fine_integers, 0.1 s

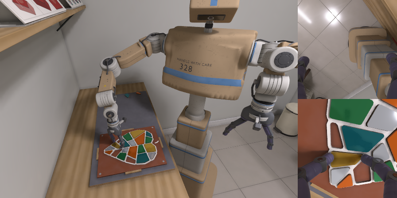R 418 -323 47, 0 0 -100, 20 98 0, 45, tips 0 -31 146, 0 31 146. L 324 261 284, 0 0 -100, 0 -100 0, 126, tips 0 75 146, 0 -74 147. Base. Camera 868 157 753, -72 -42 -55, -49 87 -3
41811,-32273,4686,-3137,-31245,-34,4538,0,-3129,14571,0,3069,14639,32432,26122,28428,31406,30,-40,12610,0,7455,14602,0,-7402,14656,0,0,0

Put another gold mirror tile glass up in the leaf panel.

41829,-32215,4830,-3133,-31245,-34,4843,0,-3314,14572,0,3257,14626,32421,26105,28434,31406,29,-23,12610,0,7455,14602,0,-7402,14656,-1,-3,-1
